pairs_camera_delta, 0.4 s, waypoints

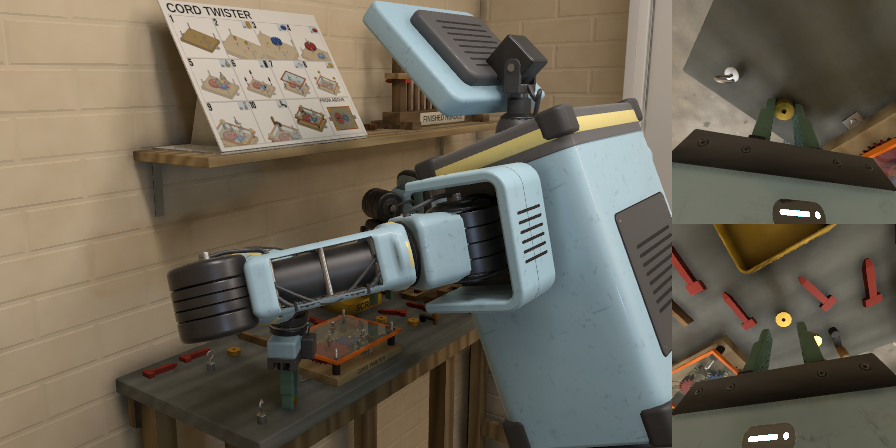R 103 162 1535, 1 98 21, 81 -13 57, 36. L -78 295 1156, 1 98 20, 15 -20 97, 25. Base. Camera 540, -1 -98 -21

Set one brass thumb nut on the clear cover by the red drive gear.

L: position x=+4 y=-55 z=-6 rotation rx=+0.1 ry=+0.0 rz=+0.0 grip=-25 | base forward=+0 left=+0 turn_left=+0.0
